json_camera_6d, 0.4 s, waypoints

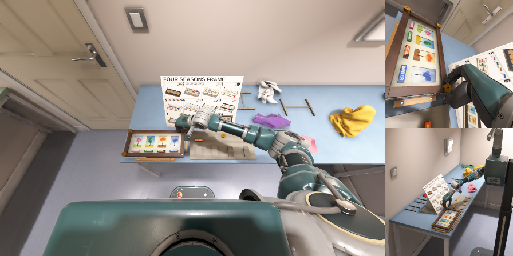R -53 15 739, 0 47 88, -85 -46 24, 27, tips 15 26 124, 24 67 125, 6 68 125, -10 42 61, -22 41 55. Base. Head 0 62. Camera 1494, 0 -47 -88
{"arm": {"position": [-0.053, 0.015, 0.739], "rotation": [-0.522, 0.755, -0.397, -0.853, -0.462, 0.243], "gripper": 0.027, "thumb": [0.015, 0.026, 0.124], "index": [0.024, 0.067, 0.125], "middle": [0.006, 0.068, 0.125], "ring": [-0.010, 0.042, 0.061], "little": [-0.022, 0.041, 0.055]}, "base": [0.000, 0.000, 0.000], "head": [0.001, 1.081]}

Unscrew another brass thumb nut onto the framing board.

{"arm": {"position": [-0.055, 0.013, 0.739], "rotation": [-0.983, 0.162, -0.087, -0.184, -0.876, 0.446], "gripper": 0.028, "thumb": [0.015, 0.026, 0.124], "index": [0.024, 0.068, 0.125], "middle": [0.006, 0.068, 0.125], "ring": [-0.011, 0.042, 0.063], "little": [-0.022, 0.041, 0.058]}, "base": [0.000, 0.000, 0.000], "head": [0.000, 1.081]}
